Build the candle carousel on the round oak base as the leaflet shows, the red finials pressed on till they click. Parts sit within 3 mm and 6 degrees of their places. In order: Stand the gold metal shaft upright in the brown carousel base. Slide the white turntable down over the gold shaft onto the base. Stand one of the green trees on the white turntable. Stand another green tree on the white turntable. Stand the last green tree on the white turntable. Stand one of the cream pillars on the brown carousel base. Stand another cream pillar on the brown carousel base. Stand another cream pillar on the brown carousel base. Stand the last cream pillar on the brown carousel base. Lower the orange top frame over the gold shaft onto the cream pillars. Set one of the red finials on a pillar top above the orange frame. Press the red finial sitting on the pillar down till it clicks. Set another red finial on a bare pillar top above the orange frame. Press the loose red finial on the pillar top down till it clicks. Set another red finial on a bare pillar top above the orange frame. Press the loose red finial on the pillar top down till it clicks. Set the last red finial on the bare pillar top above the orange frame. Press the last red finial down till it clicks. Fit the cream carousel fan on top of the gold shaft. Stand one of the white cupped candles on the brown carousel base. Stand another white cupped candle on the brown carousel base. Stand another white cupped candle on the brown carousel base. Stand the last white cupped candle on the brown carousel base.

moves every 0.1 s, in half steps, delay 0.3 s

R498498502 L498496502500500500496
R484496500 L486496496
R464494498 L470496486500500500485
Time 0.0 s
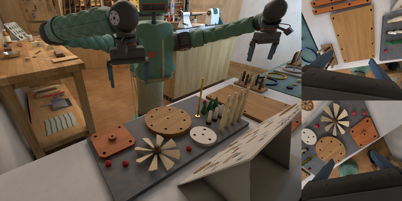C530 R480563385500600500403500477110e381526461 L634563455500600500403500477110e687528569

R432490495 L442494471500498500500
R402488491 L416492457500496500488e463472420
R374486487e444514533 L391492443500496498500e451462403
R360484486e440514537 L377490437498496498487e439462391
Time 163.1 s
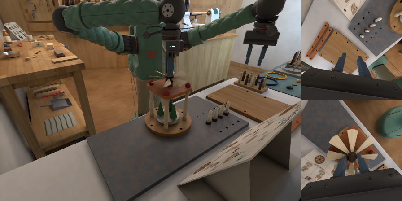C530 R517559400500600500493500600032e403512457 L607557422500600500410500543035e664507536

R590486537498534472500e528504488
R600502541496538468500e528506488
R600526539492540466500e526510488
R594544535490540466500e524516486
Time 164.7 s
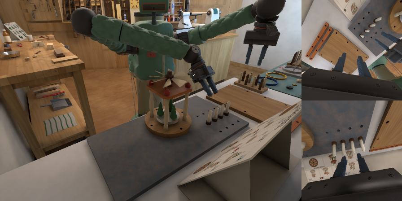C530 R573595418543569442581500559032e430517449 L607557422500600500410500543035e663507536

R502502496
hold
hold
hold
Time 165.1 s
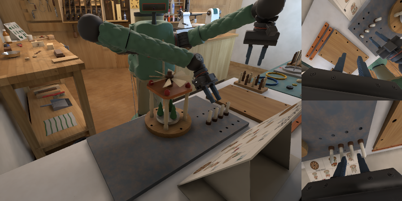C530 R575600416542567439583500556032e433521447 L607557422500600500410500543035e663507536

hold
R508512486
R518526474e530528488
R522536468e534536486
R522532468498500498500e534536488
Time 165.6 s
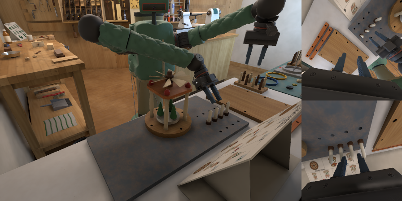C530 R576600416542567439582500557032e434521447 L607557422500600500410500543035e663507536

R516526476
R508512486
R500502494
hold
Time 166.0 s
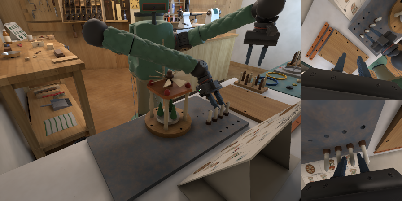C530 R581608409542567439583500557032e439527445 L607557422500600500410500543035e663507536

hold
R498498502500500500467
hold
hold
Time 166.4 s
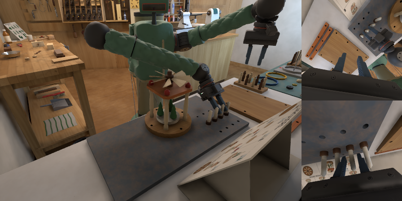C530 R581609407542566438583500556032e439527445 L607557422500600500410500543035e663507536

R498496502
hold
hold
hold
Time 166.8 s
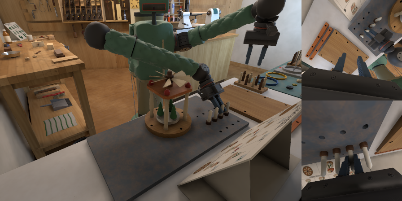C530 R581609407542566438583500557012e439527445 L607557422500600500410500543035e663507536

hold
R498478502
R498456500
R494426494500498500500e494468510
R492410486500496500500e488458514
R488408472500492500500e480462514
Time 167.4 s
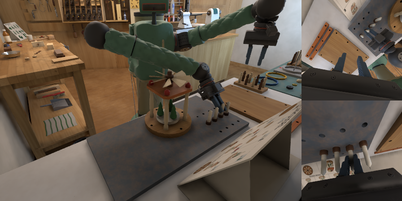C530 R581605407542566438582500557012e439526445 L607557422500600500410500543035e663507536

R484418456500490500500e476476510
R475424432500488500500e470486508
R467426414500486498500e468494506
R457430404500486498500
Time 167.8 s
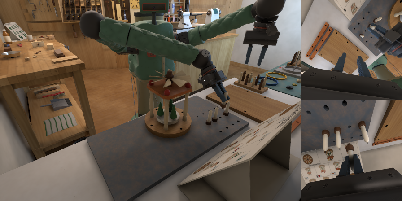C530 R579588401545567441580500561012e433516449 L607557422500600500410500543035e663507536

R449434399500484500500
R441442397498484500500
R433452399498486498500
R421464405500486498500e464546488
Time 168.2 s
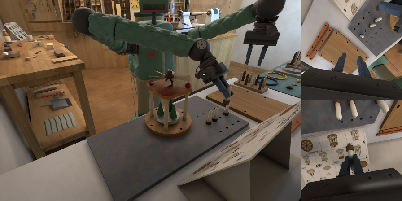C530 R571573382551567446573500569012e424514451 L607557422500600500410500543035e663507536

R407472411500484500500
R393476433498484500500
R380482453498484500500
R372480483500484500500
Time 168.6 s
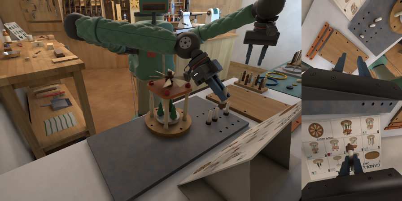C530 R556566361557567452565500576012e414521450 L607557422500600500410500543035e664507536

R368484511500484500500e404542523
R376490539500484500500
R379502559500484500500
R391520573502484500500
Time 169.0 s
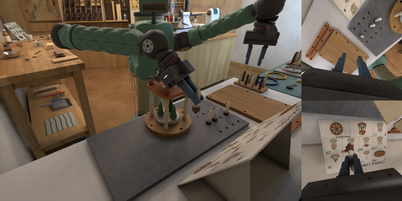C530 R530563356562566458556500583012e393530454 L607557422500600500410500543035e664507536

R403540579502484500500
R415562581502484500500e414552545
R427578579500484500500
R441588575500484502500
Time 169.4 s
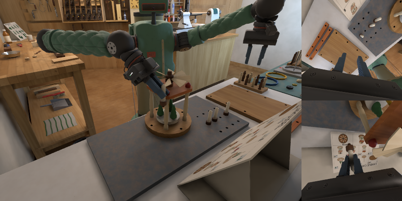C530 R506566369567566465546500589012e369538465 L607557422500600500410500543035e664507536

R455588566502486500500
R471580554502488500500
R484568540500490500500e486534508
R512550522500494502500
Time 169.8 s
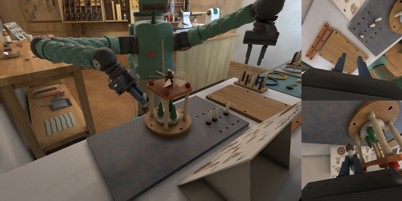C530 R493584384570566472537500593012e353549476 L607557422500600500410500543035e664507536

R536536508500496502500
R548522496
R542514490
R530504494
